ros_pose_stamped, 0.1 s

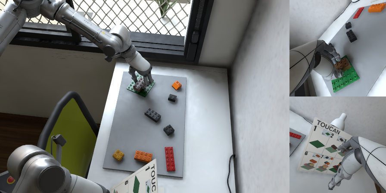R 601 99 1030, 0 0 -100, 100 0 0, 104, tips 9 -10 133, 25 112 135, 7 113 135, -11 113 131. L 519 662 829, 0 0 -100, -98 18 0, 25, tips 15 -30 134, 26 -71 135, 7 -72 135, -11 -46 60. Base. Camera 773 -36 1764, -18 55 -81, 94 33 1
right_pose: {position: {x: 0.6012, y: 0.0989, z: 1.0297}, orientation: {x: -0.707, y: -0.707, z: 0.001, w: 0.000}}
right_gripper: {position: 0.1037}
right_thumb: {thumb_x: 0.0088, thumb_y: -0.0100, thumb_z: 0.1331}
right_index: {index_x: 0.0249, index_y: 0.1122, index_z: 0.1349}
right_middle: {middle_x: 0.0065, middle_y: 0.1127, middle_z: 0.1353}
right_ring: {ring_x: -0.0114, ring_y: 0.1131, ring_z: 0.1313}
left_pose: {position: {x: 0.5194, y: 0.6620, z: 0.8295}, orientation: {x: -0.640, y: 0.769, z: 0.001, w: 0.000}}
left_gripper: {position: 0.0255}
left_thumb: {thumb_x: 0.0151, thumb_y: -0.0297, thumb_z: 0.1341}
left_index: {index_x: 0.0259, index_y: -0.0713, index_z: 0.1353}
left_middle: {middle_x: 0.0073, middle_y: -0.0715, middle_z: 0.1354}
left_ring: {ring_x: -0.0115, ring_y: -0.0462, ring_z: 0.0601}
base: {forward: 0.0000, left: 0.0000, turn_left: 0.000}

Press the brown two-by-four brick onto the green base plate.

right_pose: {position: {x: 0.6012, y: 0.0992, z: 1.0297}, orientation: {x: -0.707, y: -0.707, z: 0.001, w: 0.000}}
left_pose: {position: {x: 0.5187, y: 0.6620, z: 0.8275}, orientation: {x: -0.641, y: 0.767, z: -0.001, w: 0.002}}
left_gripper: {position: 0.0109}
left_thumb: {thumb_x: 0.0190, thumb_y: -0.0616, thumb_z: 0.1221}
left_index: {index_x: 0.0238, index_y: -0.0560, index_z: 0.1304}
left_middle: {middle_x: 0.0060, middle_y: -0.0551, middle_z: 0.1284}
left_ring: {ring_x: -0.0115, ring_y: -0.0460, ring_z: 0.0604}
base: {forward: 0.0002, left: 0.0002, turn_left: 0.000}
